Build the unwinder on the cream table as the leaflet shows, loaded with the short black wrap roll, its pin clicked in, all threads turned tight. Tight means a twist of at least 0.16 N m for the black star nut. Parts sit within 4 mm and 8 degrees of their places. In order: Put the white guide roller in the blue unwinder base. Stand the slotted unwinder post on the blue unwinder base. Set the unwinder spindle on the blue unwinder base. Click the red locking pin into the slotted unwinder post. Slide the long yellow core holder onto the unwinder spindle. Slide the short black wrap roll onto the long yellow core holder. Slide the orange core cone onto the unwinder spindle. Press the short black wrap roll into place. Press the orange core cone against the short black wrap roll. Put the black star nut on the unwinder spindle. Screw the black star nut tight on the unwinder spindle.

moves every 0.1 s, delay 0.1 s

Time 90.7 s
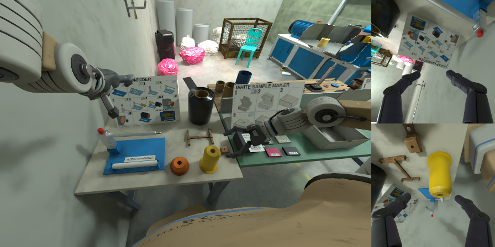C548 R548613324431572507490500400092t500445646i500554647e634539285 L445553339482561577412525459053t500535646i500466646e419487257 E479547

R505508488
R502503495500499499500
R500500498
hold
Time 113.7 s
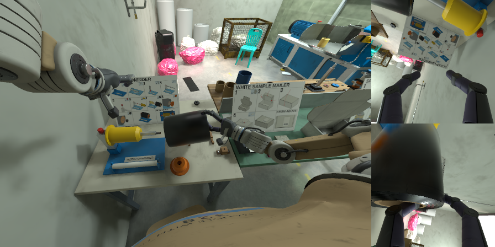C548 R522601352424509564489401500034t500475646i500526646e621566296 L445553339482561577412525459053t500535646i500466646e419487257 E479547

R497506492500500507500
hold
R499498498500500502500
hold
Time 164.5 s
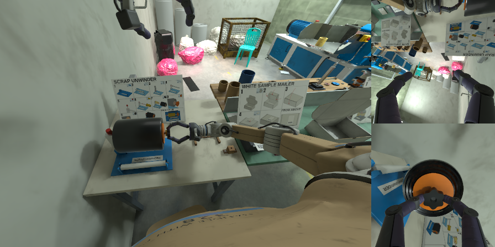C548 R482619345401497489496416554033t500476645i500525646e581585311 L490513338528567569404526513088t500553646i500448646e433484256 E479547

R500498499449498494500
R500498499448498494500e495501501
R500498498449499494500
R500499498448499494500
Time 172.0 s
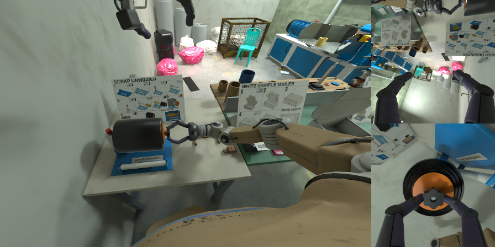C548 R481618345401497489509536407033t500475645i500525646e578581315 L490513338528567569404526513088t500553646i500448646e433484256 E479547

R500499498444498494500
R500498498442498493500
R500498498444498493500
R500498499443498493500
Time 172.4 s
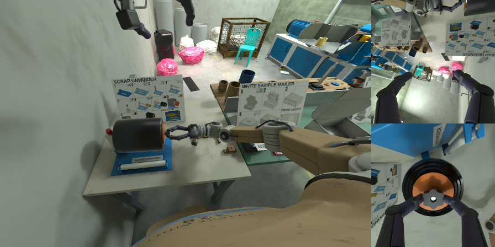C548 R481619345401497489512455411033t500475645i500525646e581582313 L490513338528567569404526513088t500553646i500448646e433484256 E479547

R500498499444499494500
R500498499444499494500
R500498499444498494500
R500498499443498494500
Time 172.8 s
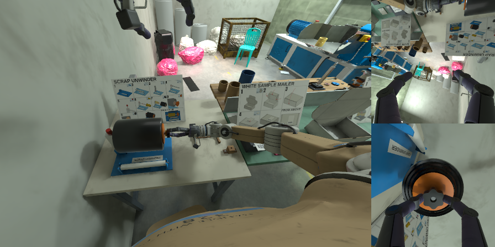C548 R481619345401497489506404474033t500475645i500525646e581584311 L490513338528567569404526513088t500553646i500448646e433484256 E479547

R500498499443498493500e497501500
R500498499444498493500
R500498499444498494500
R500498498442499494500
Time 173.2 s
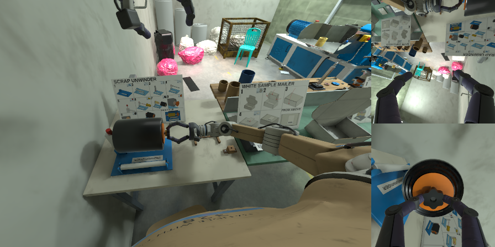C548 R481618345401497489496415552033t500475645i500525646e580585310 L490513338528567569404526513088t500553646i500448646e433484256 E479547

R500498498443498494500
R500498498443498494500
R500498499443498494500
R500498499444498493500
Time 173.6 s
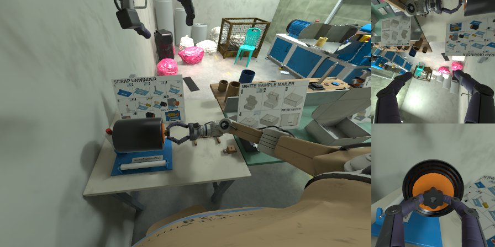C548 R481618345401497489490483598033t500475645i500525646e578588309 L490513338528567569404526513088t500553646i500448646e433484256 E479547

R500498498443498493500
R500498498443498494500
R500498498443498494500e488497504
R500498498455499495500
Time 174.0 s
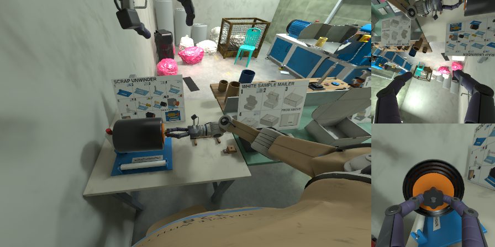C548 R481618346401497489489561579033t500475645i500525646e573588309 L490513338528567569404526513088t500553646i500448646e433484256 E479547

R500498498478499497500
R500498498494500499500
R500498498500500500500
hold
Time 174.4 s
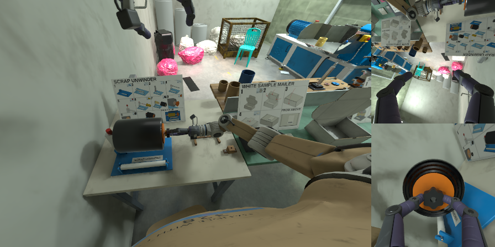C548 R481618346401497489492588548033t500475645i500525646e571588310 L490513338528567569404526513088t500553646i500448646e433484256 E479547

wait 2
Rt500514496i500480494
R500498498501500500500t500499500i500499500
R500498498502500500500t500498500i500502500
R500498498503500500500t500496500i500504500
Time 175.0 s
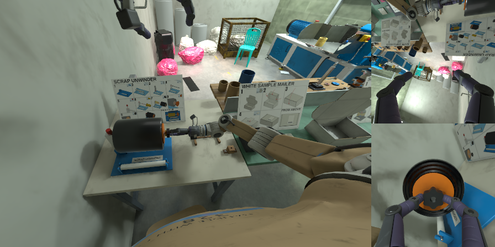C548 R481619346401497489492587548036t500473646i500526646e571588310 L490513338528567569404526513088t500553646i500448646e433484256 E479547

R500498498506500501500t500492500i500509500
R500498498512500501500t500490500i500509500
R499497498529501503500t500494500i500506500
R499498498545502505500
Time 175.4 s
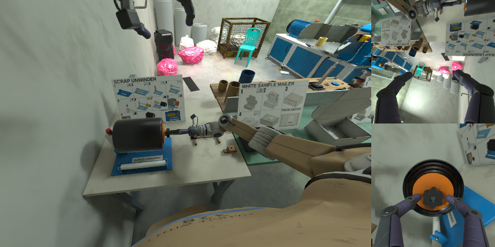C548 R481618346401497489491579560053t500465646i500534646e572588310 L490513338528567569404526513088t500553646i500448646e433484256 E479547

R500498498554502506500
R500498498555501506500
R499498498555501506500
R499498498556502506500
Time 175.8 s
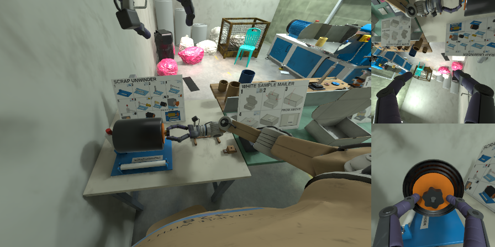C548 R481618346401497488488514598055t500464646i500535646e575588309 L490513338528567569404526513088t500553646i500448646e433484256 E479547

R500498498556502506500
R500498498556502506500
R500498498555502506500
R500498498555502506500
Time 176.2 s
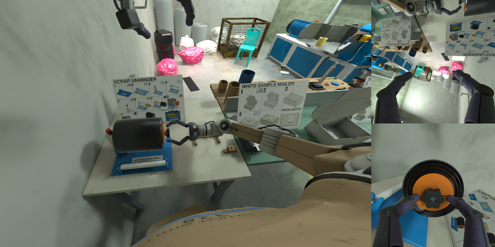C548 R481618345401497489493438578055t500464646i500535646e579587310 L490513338528567569404526513088t500553646i500448646e433484256 E479547

R500499499556502506500
R499499499555501506500
R499498499555502506500
R500498498555502506500
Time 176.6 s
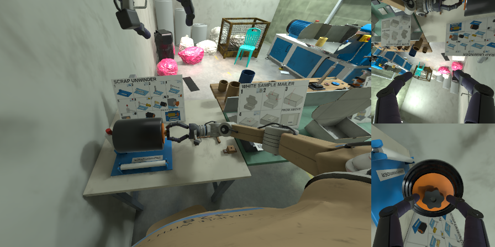C548 R481618346401497488502400507055t500464646i500535646e581585311 L490513338528567569404526513088t500553646i500448646e433484256 E479547

R500498498555502506500
R500498498555502506500
R499499499555502506500
R499498499555502505500
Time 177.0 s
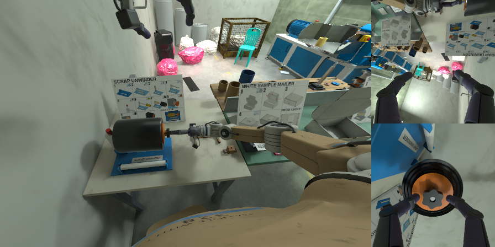C548 R481618345401497489510426434055t500464646i500535646e581583312 L490513338528567569404526513088t500553646i500448646e433484256 E479547

R499498498555502505500e493494506
R500498498556502506500
R500498498556501506500
R499499498555501506500
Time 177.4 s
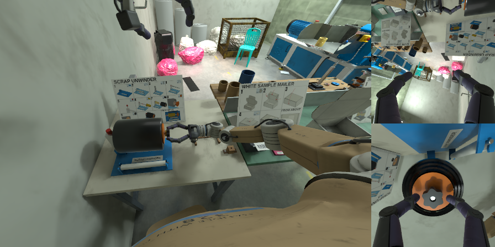C548 R481619345401497489511498401055t500464646i500535646e580581314 L490513338528567569404526513088t500553646i500448646e433484257 E479547

R499498499556502506500
R500498498555502506500
R500498498555501506500
R499498498555501506500
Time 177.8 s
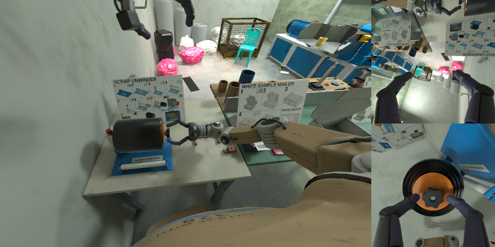C548 R481619345401498489506571430055t500464646i500535646e577580316 L490513338528567569404526513088t500553646i500448646e433484257 E479547

R499498498556502507500
R499498498555502507500
R499498498555501506500
R499497498552501505500
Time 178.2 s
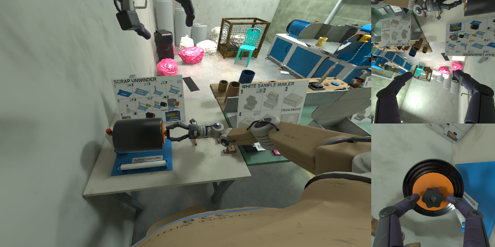C548 R481619345401497489497600503055t500464646i500535646e573581316 L490513338528567569404526513088t500553646i500448646e433484257 E479547

R500497498533501504500
R500498498512500502500
hold
hold
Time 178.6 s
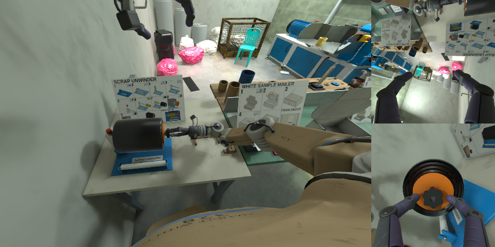C548 R481619346401497488492590542055t500464646i500535646e569582315 L490513338528567569404526513088t500553646i500448646e433484257 E479547

hold
hold
R499497497
hold
hold
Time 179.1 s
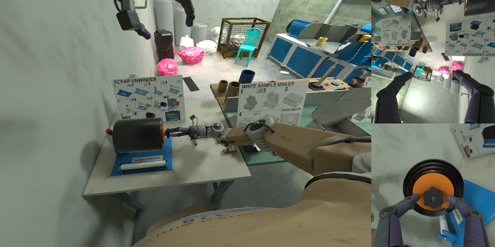C548 R481619345401497488492591541055t500464646i500535646e569582315 L490513338528567569404526513088t500553646i500448646e433484257 E479547

hold
R499498498502501500500t500505500i500495500
R499498498504501500500
R500498498504500500500t500505500
R500498498503500500500t500505500i500495500
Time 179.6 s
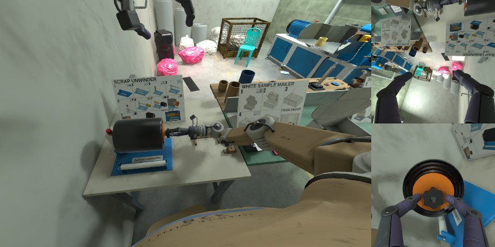C548 R481619345401497489493589545047t500468646i500532646e570582315 L490513338528567569404526513088t500553646i500448646e433484257 E479547

R499498497503500501500t500505500i500496500
R499497497t500505500i500496500
R500497498499500500500t500505500i500496500
R500497498493500499500t500500501i500499500
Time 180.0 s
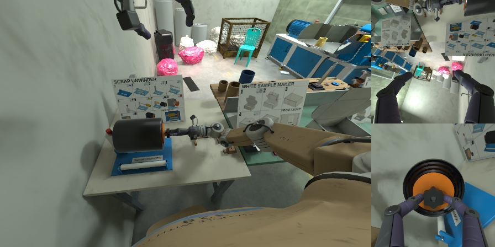C548 R481619345401497489492588547038t500473646i500528646e569582315 L490513338528567569404526513088t500553646i500448646e433484257 E479547

R499498498475499497500t500509497i500486496
R499498498455499495500t500519493i500471489
R500498498446498494500t500527488i500461482
R500498498444498494500i500463483
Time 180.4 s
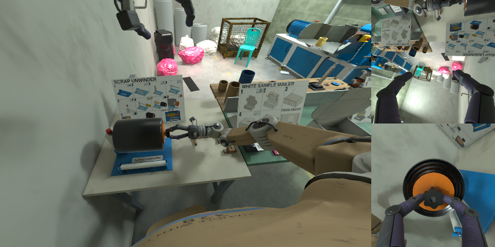C548 R481619345401497489496600504034t500475646i500526646e572581315 L490513338528567569404526513088t500553646i500448646e433484256 E479547

R500498498443498493500t500527488i500462482
R501498498443498493500t500526489
R500499498444498493500
R500499498443499493500
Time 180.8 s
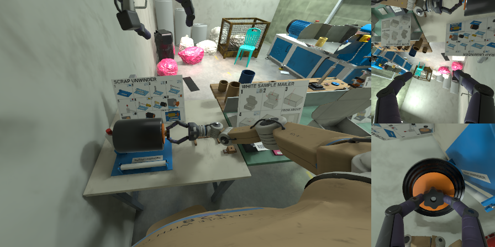C548 R481619345401497488506571430034t500476645i500526646e576581315 L490513338528567569404526513088t500553646i500448646e433484256 E479547

R501498498443499493500
R501499498443498494500
R500499498443498494500
R500499498444498494500
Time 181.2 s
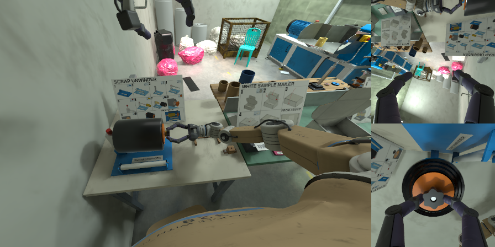C548 R481619345401496489511495401034t500475645i500526646e580582314 L490513338528567569404526513088t500553646i500448646e433484256 E479547

R500498498443498493500
R500498498444498493500
R500498499443498493500
R500498499442499494500e499502499
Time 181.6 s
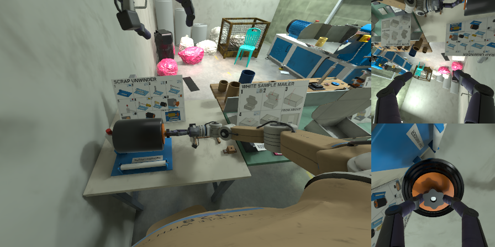C548 R481619345401497489510423437034t500475645i500526646e581583312 L490513338528567569404526513088t500553646i500448646e433484256 E479547

R500498499443499494500
R501498499444498494500
R501498499443498494500
R500498499443498493500
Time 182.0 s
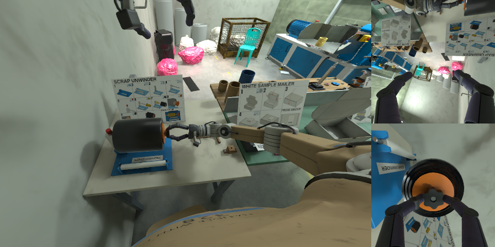C548 R481618345401497489502401515034t500475645i500525646e581584311 L490513338528567569404526513088t500553646i500448646e433484256 E479547

R500498499444498493500
R501498499443499494500
R500498499442499494500
R500498499444498494500
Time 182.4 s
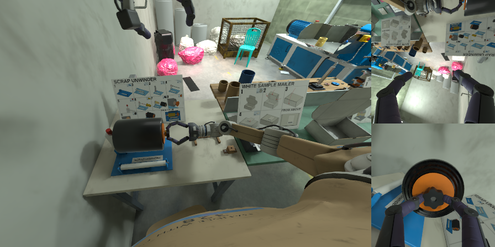C548 R481619345401497489493445583034t500475645i500525646e580587310 L490513338528567569404526513088t500553646i500448646e433484256 E479547

R501498499445498494500
R500498499444498493500
R500498499443498493500
R500498499442498494500
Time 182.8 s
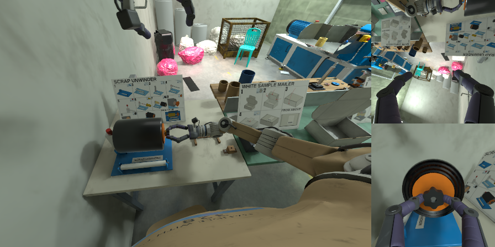C548 R481619345401497489489524596033t500475645i500525646e576588309 L490513338528567569404526513088t500553646i500448646e433484256 E479547

R500498498444498494500
R500498498447498494500e489498503
R500498498467499496500
R501498498487500499500
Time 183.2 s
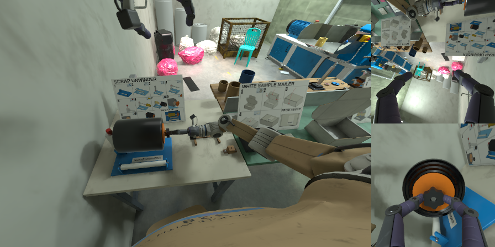C548 R481618345401497489491585552033t500476645i500526646e572588309 L490513338528567569404526513088t500553646i500448646e433484256 E479547

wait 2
Rt500514496i500479494
R500498498502500500500t500501500i500499500
R500498499503500500500t500498500i500502500
R500498498504500500500t500496500i500504500
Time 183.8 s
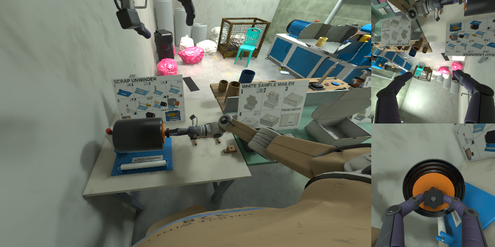C548 R481618345401497489492588548035t500475646i500526646e571589309 L490513338528567569404526513088t500553646i500448646e433484256 E479547

R500498498506500500500t500491500i500508500
R500498498512500501500t500491500i500509500
R499498498529501503500i500506500
R499498498546501505500i500502500
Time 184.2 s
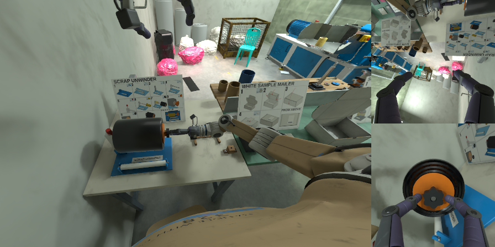C548 R481618345401497489491582556050t500466646i500533646e572588309 L490513338528567569404526513088t500553646i500448646e433484256 E479547

R499498498554502506500
R500498498555502506500
R500498498556502506500
R500498499555502506500
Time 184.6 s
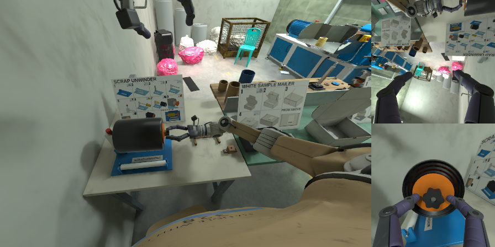C548 R481618345401497489488523597055t500464646i500536646e576588309 L490513338528567569404526513088t500553646i500448646e433484256 E479547

R499498498556501506500
R500498498555501506500
R500498498555502506500
R500498498555502506500
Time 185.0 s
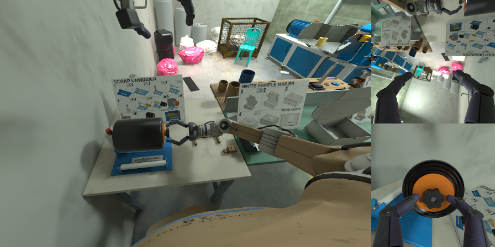C548 R481618345401497488492446583055t500464646i500535646e579587310 L490513338528567569404526513088t500553646i500448646e433484256 E479547

R500499499556502506500
R499499499556502506500
R499499499555502506500
R500498498556502506500
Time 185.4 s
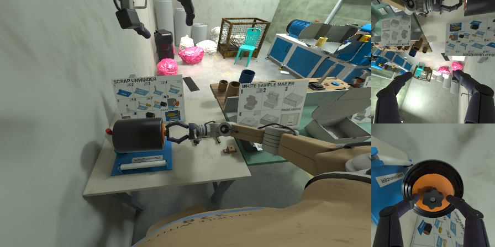C548 R481618345401497489501402519055t500464646i500535646e581585311 L490513338528567569404526513088t500553646i500448646e433484256 E479547

R500498498556502506500
R499498498555502506500
R499498499555502506500
R500498499555502505500e494493507
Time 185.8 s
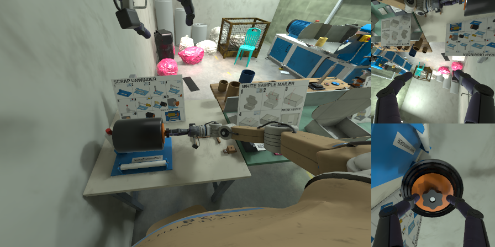C548 R481618345401497489509420441055t500464646i500535646e581583312 L490513338528567569404526513088t500553646i500448646e433484256 E479547

R500499498556502506500
R500498498556501506500
R499498498554501506500
R499498499555502506500
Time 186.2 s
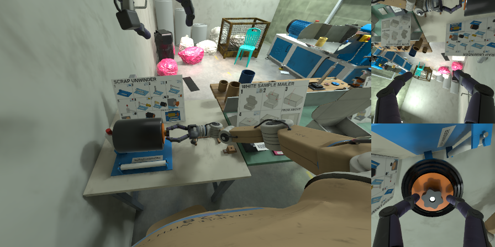C548 R481619345401497488512488401055t500464646i500535646e579581314 L490513338528567569404526513088t500553646i500448646e433484256 E479547

R499498499555502506500
R499498498555502506500
R499498498555502506500
R500498498555501506500
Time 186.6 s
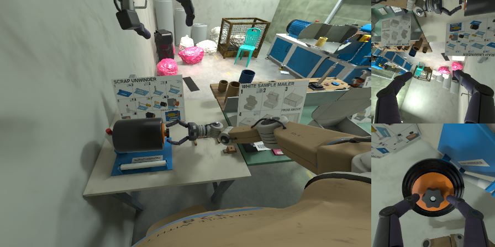C548 R481618345401497489507564424055t500464646i500535646e576580316 L490513338528567569404526513088t500553646i500448646e433484256 E479547

R500498499556501506500
R499498498555501506500
R499498498556502507500
R499498498551502506500
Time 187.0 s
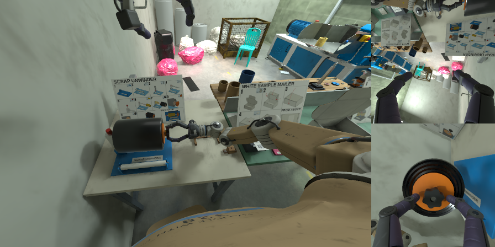C548 R481619345401498489498600493055t500464646i500535646e572580316 L490513338528567569404526513088t500553646i500448646e433484256 E479547

R500498497532501504500
hold
R499498497502500500500
R499498498
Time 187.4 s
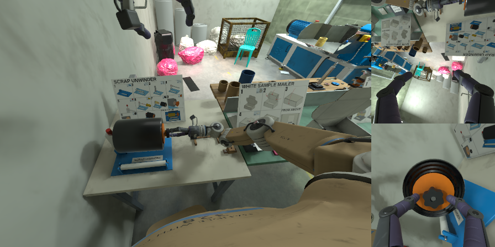C548 R481619345401497489493591542055t500464646i500535646e569582315 L490513338528567569404526513088t500553646i500448646e433484256 E479547

hold
hold
R500497498502500500500t500505500i500495500
R500497498503500501500
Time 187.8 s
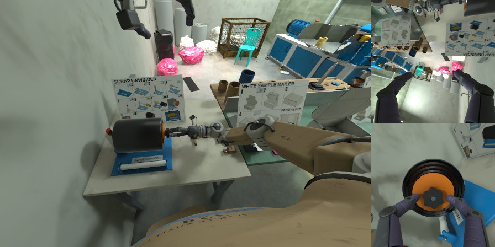C548 R481619345401497489493591542055t500464646i500535646e569582315 L490513338528567569404526513088t500553646i500448646e433484256 E479547

R499498498504500501500t500505500
R499498497503500500500t500505500i500495500
R499497498503500500500t500505500i500495500
Rt500505500
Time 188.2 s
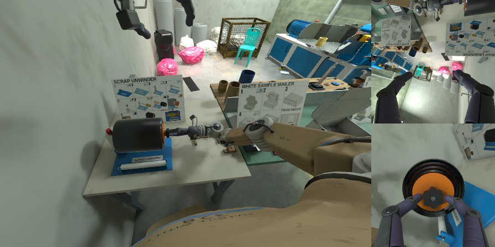C548 R481619345401497489492589546045t500469646i500531646e569582315 L490513338528567569404526513088t500553646i500448646e433484256 E479547

R500498498499500500500t500505500i500495500
R500498497493500499500t500501500i500499500
R500498498475499497500t500510497i500485496
R499498498456499495500t500520493i500470489
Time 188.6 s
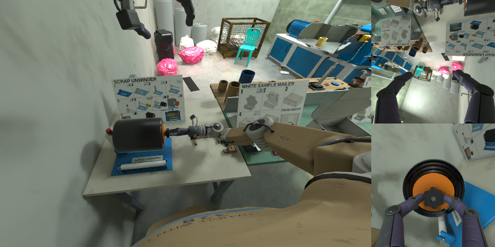C548 R481619345401497489492590543038t500473646i500528647e569582315 L490513338528567569404526513088t500553646i500448646e433484256 E479547

R499498498445499494500t500527489i500461482
R500498498443498494500
R500498498444498494500t500527489i500462482
R500498498442498493500
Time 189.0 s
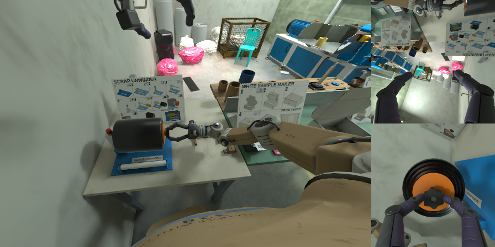C548 R481619345401496489499597474034t500475646i500525646e573581315 L490513338528567569404526513088t500553646i500448646e433484256 E479547

R500498498443498493500
R500498498443498493500
R500498498444499493500
R500498498443499493500
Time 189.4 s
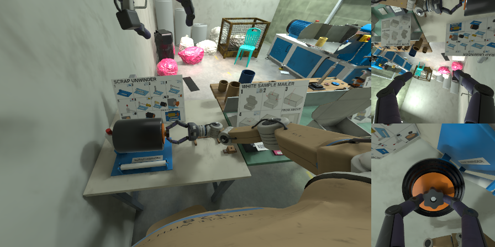C548 R481618345401497489509545411034t500475646i500525646e578581315 L490513338528567569404526513088t500553646i500448646e433484256 E479547

R500498498443498494500
R500498499445498494500
R500498499443498494500
R500498499443498494500
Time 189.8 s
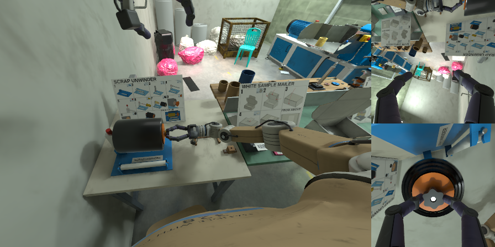C548 R481618345401497489512464407034t500475646i500525646e580582313 L490513338528567569404526513088t500553646i500448646e433484256 E479547

R500498499444498494500
R500498498443498493500
R500498498444498493500e498501500
R500498499443498494500
